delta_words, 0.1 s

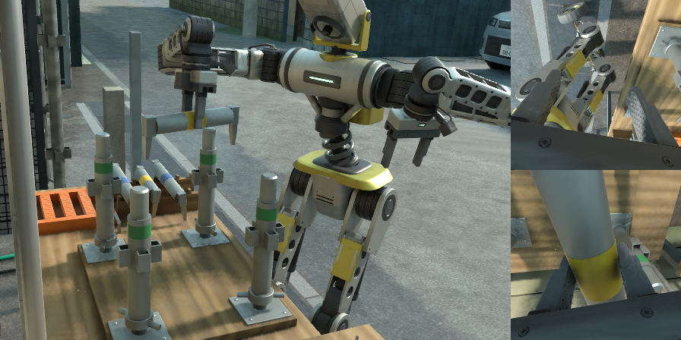R -125 347 1265, -3 98 -17, 61 -12 -79, 42. L 351 382 1178, -8 97 24, -95 0 -30, 70. Base. Camera 814, 2 34 94, 100 -6 0

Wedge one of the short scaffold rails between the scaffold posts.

R right 16 up 3 near 52 cw 7 tipleft 1 close 10 L right 0 tipaway 0 B500500500
